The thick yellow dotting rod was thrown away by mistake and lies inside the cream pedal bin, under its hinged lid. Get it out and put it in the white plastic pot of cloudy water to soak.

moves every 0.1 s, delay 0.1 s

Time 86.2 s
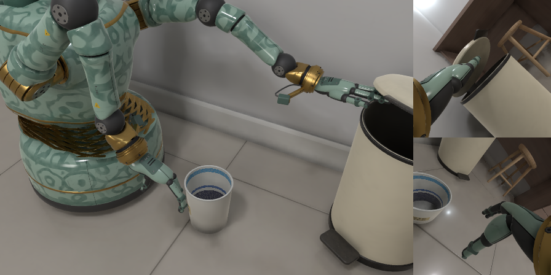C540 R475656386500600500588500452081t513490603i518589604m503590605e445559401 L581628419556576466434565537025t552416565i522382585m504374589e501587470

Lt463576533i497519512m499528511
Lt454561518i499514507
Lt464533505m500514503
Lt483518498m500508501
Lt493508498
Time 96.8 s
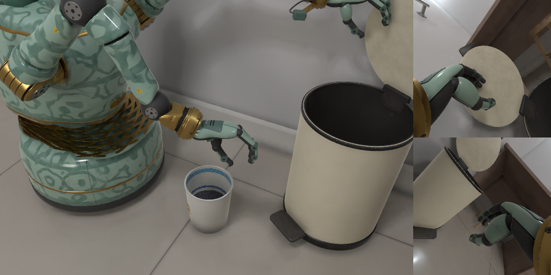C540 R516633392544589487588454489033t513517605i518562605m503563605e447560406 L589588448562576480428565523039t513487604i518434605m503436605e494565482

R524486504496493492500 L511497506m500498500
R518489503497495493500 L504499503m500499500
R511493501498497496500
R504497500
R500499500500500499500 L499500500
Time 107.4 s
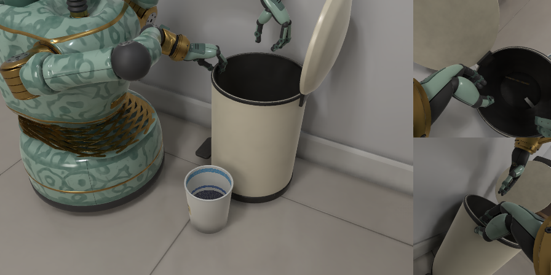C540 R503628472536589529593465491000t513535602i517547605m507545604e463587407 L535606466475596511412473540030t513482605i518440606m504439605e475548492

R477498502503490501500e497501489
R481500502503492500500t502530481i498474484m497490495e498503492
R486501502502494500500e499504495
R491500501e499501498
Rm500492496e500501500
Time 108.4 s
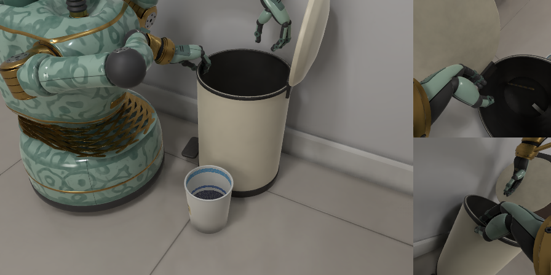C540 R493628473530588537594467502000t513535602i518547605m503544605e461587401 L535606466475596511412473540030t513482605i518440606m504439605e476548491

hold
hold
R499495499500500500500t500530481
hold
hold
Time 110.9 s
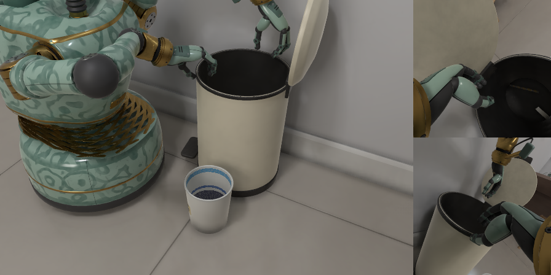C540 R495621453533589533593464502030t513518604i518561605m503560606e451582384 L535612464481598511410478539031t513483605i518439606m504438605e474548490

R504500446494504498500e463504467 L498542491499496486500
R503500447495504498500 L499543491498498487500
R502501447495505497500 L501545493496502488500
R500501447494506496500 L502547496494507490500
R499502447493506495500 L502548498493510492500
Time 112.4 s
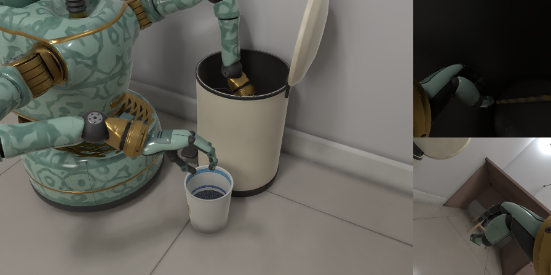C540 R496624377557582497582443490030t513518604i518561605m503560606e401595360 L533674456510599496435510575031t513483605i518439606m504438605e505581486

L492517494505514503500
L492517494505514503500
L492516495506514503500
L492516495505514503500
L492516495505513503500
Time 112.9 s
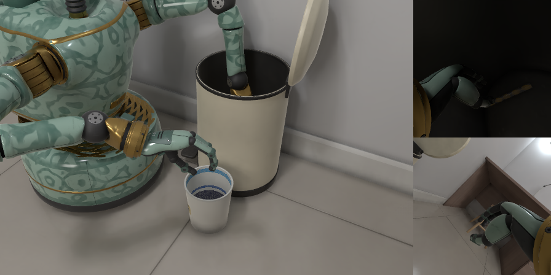C540 R496624376556583496582444490030t513518604i518561605m503560606e401595360 L529683453505600505457497590031t513483605i518439606m504438605e507588486

L493513496504511502500
L495509497503508502500
L497505499502504501500
L499501500
hold
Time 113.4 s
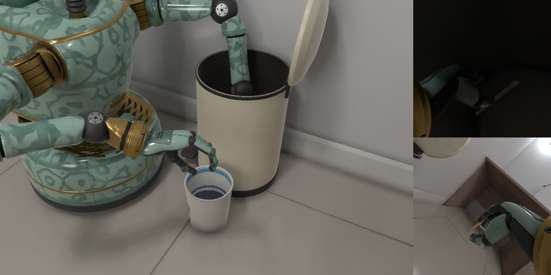C540 R496624376556583496582444490030t513518604i518561605m503560606e401595360 L526689451502599512474489596031t513483605i518439606m504438605e509595489

hold
hold
hold
R500499501 L499500500
R501499501
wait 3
L496512500500501500500
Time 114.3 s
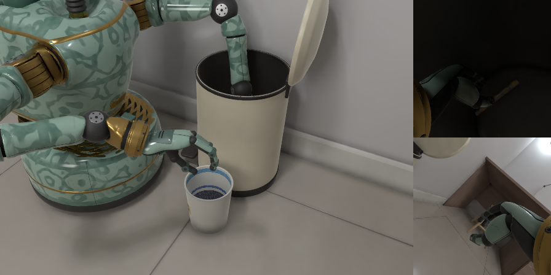C540 R496624376556582496582444490030t513518604i518561605m503560606e401595360 L526689451502599512474489596031t513483605i518439606m504438605e509594489

L493523501
L493525501500501499500
L495521501
L497518500
L499515500
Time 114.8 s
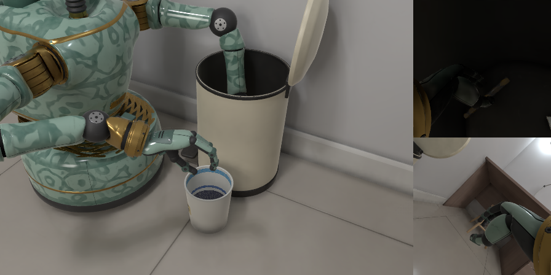C540 R496624376556583496582444490030t513518604i518561605m503560606e401595360 L523699452503599512475489596031t513483605i518439606m504438605e508602485

L499508500
hold
Li500498500
hold
Lt500495499i500503500m500504500
L499504502t500494500
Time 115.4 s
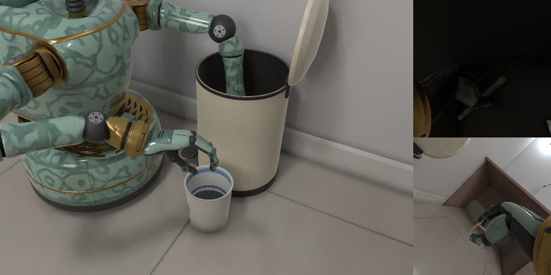C540 R496624376556582496582443490030t513518604i518561605m503560606e401595360 L523702451503599511475490596031t513482605i518440605m504438605e508606485

Lm500504500
Lt500496500i500503500m500505500
L499504502t500496500
Lt500496500i500503500m500505500
Lt500496500i500503500m500505500
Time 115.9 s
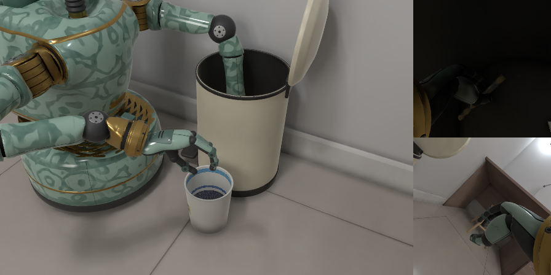C540 R496624376556582496582443490030t513518604i518561605m503560606e401595360 L523702451503599511475491596019t513475605i518441605m504446605e508606485

Lt500496500m500505500
Lt500495500i500503501m500505500
Lt500497499i500501500m500501499
Lt501490496i500505499m500503498
Lt501483493i500510497m500505497
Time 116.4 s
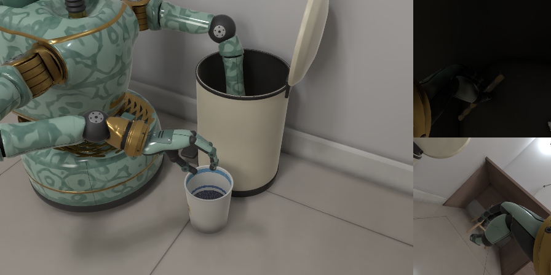C540 R496624376556582496582443490030t513518604i518561605m503560606e401595360 L523702451503599511475491596014t513472605i518442605m504449606e508606485

Lt501484493i500510497m500507497
L499503502m500509496
L499504502t500487495
hold
Lt500486495
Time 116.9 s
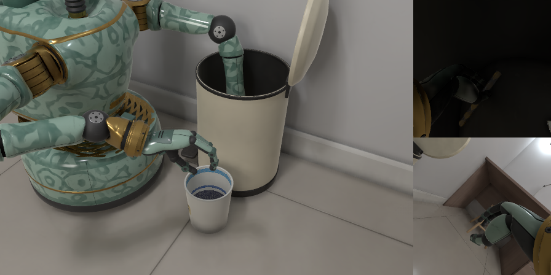C540 R496624376556582496582443490030t513518604i518561605m503560606e401595360 L523703451503599511475490596008t514469603i518447604m503449605e508606485

L499504502
hold
hold
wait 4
L500490502501498500500t499487495i500504499
L501475502501497499500t499489496i500503500m501507498
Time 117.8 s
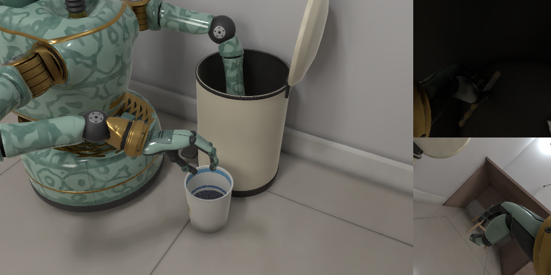C540 R496624376556582496582443490030t513518604i518561605m503560606e401595360 L523703451503599511475490596008t514469603i518447603m503449605e508607485

L503461501500497499500
R499499500500500499500 L503456501501496499500t498491497m501507497
L502455500501496499500
L502455500502496499500i500503499
L502454501504496500500t499491497
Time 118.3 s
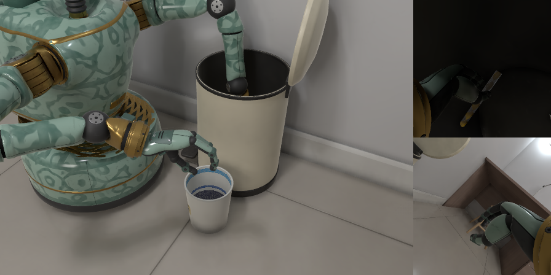C540 R496624376557582496582443490030t513518604i518561605m503560606e401595360 L525683452504599513469489594009t513469604i518446604m503449605e506587484

L501453502507497500500
L501451502509497500500m501506497
L501451502510497500500
L501451501510498500500
L500451501509498500500
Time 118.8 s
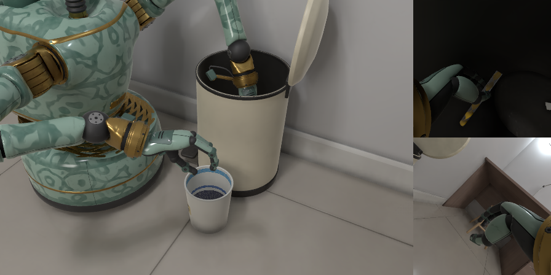C540 R496624376557582496581443490030t513518604i518561605m503560606e401595360 L526657453504596526462477590009t513470604i518447604m504449605e497566489

L498451499507499501500
L496451496504500503500
L494451493501500504500
L493453491498500505500
L493459487494498506500
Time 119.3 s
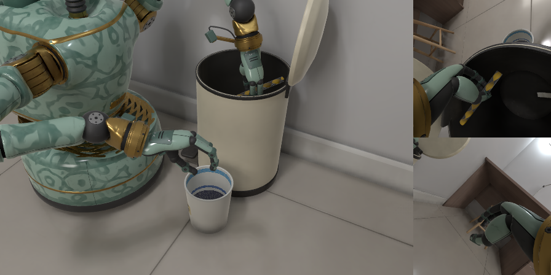C540 R496624376557582496582443490030t513518604i518561605m503560606e401595360 L524629451500593536462467586009t513470604i518447604m504449605e489556497

L494467482491496506500
L495478477488494506500
L495487474485492506500
L495492474483491505500
L495494474483491505500e506505502
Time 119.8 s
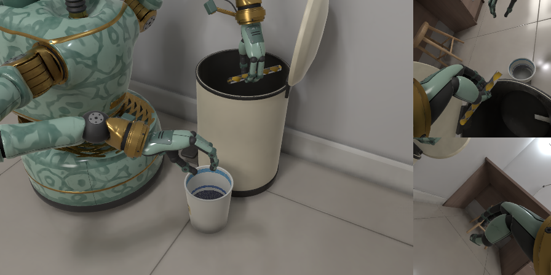C540 R496624376557582496582443490030t513518604i518561605m503560606e401595360 L521613440488598517458479588009t513470604i518447604m504449605e488556498

L495495474484491505500e507505500
Re502503500 L495496474484491506500
L494497474483490506500
L494497475483490505500
L494498475484490505500t499492498i499501500m500507497
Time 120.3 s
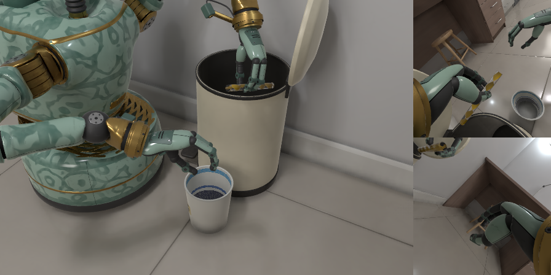C540 R496624376557582496582443490030t513518604i518561605m503560606e401596360 L518611424477596484443500582009t513470604i518447604m504449605e490557498

L494500477485490505500
L493507482487488505500
L492513488489487506500t499491497i500503499m500508497
L492518493491486506500
L492522496493485505500
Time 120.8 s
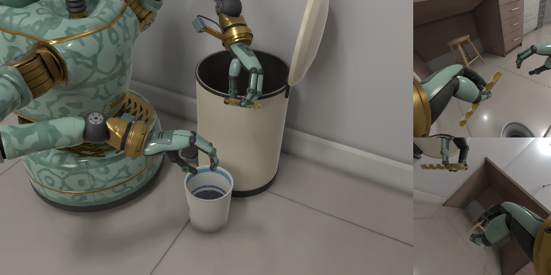C540 R496624376557582496582443490030t513518604i518561605m503560606e401596360 L514613412475586455427513567009t513469604i517446604m504449605e489557493

L492523497494485505500
L492523497493485506500
L491524497493484506500
L491525498494484506500
L491525498495485505500
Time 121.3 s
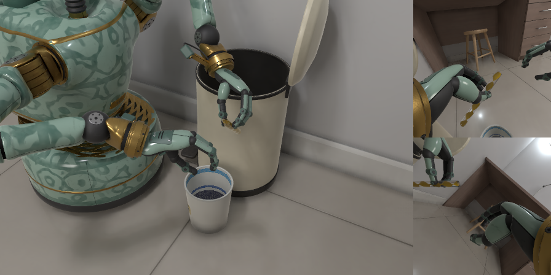C540 R496624376557582496582443490030t513518604i518561605m503560606e401596360 L510625409482576438409511541009t513470604i517447604m504449605e485556481

L491525498495485505500
L491524498494485506500
L491524498494485506500
L491524498495485506500e504522478
L491522498495486505500e509524483
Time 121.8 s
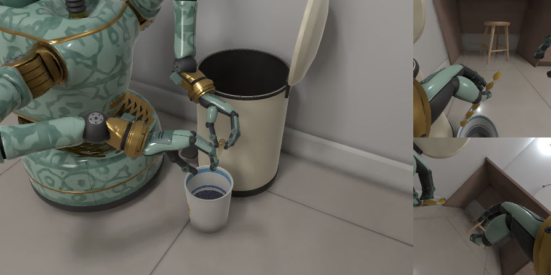C540 R496624376557582496582443490030t513518604i518561605m503560606e401596360 L505639407493568427401504512009t513470604i517447604m504449605e484564467

L493518499496489504500e509521489
L495513499497493503500e506516493
L498506499e503509496
L500501500500499501500e502503499
hold
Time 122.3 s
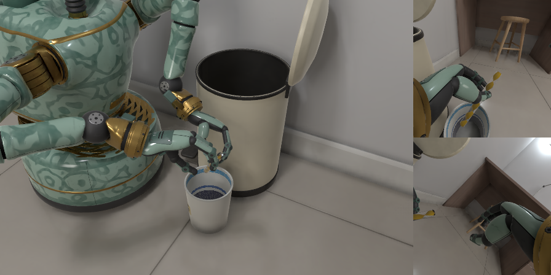C540 R496624376557582496582443490030t513518604i518561605m503560606e401595360 L502647406502563422400497495009t513470604i517447604m504449605e487573462

L499500501500500500500
hold
hold
L500511500499499499500e507515497
L499522500498499498500e512529494
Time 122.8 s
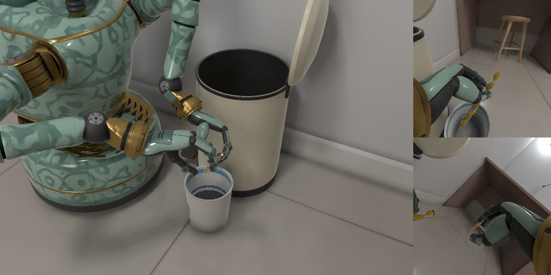C540 R496624376557582496582443490030t513518604i518561605m503560606e401595360 L502647406502563423400497494009t513470604i517447604m504449605e487573462

L498528501498499498500e515538495
L498530502498498498500e515541498
L499532503499498498500e511542499
L498532503499498498500e506539498
Re501501500 L497531503499498498500e503538500
